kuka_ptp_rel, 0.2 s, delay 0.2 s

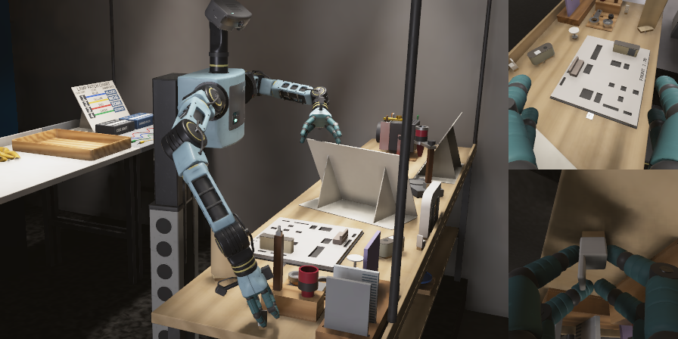R joints 32 82 -79 56 -33 38 13, 377 -635 -2, 40 12 -91, -29 96 0, 17, tips 19 -17 130, 19 17 130, -19 8 128, -19 -7 127. L joints 108 104 -116 123 -42 61 -167, 364 241 274, 16 -83 -53, -98 -19 0, 112, tips 19 66 131, 19 -66 131, -19 -66 131, -19 66 131. Torso joints 792. Base. Camera 680 -2048 743, -23 94 -25, 97 24 2

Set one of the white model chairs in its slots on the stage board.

R: PTP_REL {A1 0.32, A2 2.22, A3 0.01, A4 2.59, A5 -0.65, A6 -0.06, A7 1.09}
R: GRIP(1.4)
R: SET_thumb({thumb_x 0.0, thumb_y 1.1, thumb_z 0.7})
R: SET_index({index_x 0.0, index_y -1.4, index_z 0.4})
